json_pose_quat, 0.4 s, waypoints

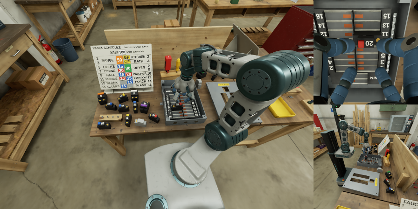R 428 -64 169, 0 0 -100, 77 64 0, 54, tips 0 -36 157, 36 0 157, 0 37 158, -36 0 157. Base. Head -9 55. Camera 11 152 735, 56 -9 -82, -16 -99 0
{"arm": {"position": [0.428, -0.064, 0.169], "rotation": [0.000, -0.425, -0.905, 0.001], "gripper": 0.054, "thumb": [0.000, -0.036, 0.157], "index": [0.036, 0.000, 0.157], "middle": [0.000, 0.037, 0.158], "ring": [-0.036, 0.000, 0.157]}, "base": [0.000, 0.000, 0.000], "head": [-0.160, 0.968]}

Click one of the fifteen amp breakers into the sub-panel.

{"arm": {"gripper": 0.131, "thumb": [0.000, -0.080, 0.161], "index": [0.104, 0.000, 0.152], "middle": [0.000, 0.081, 0.161], "ring": [-0.104, 0.000, 0.152]}}
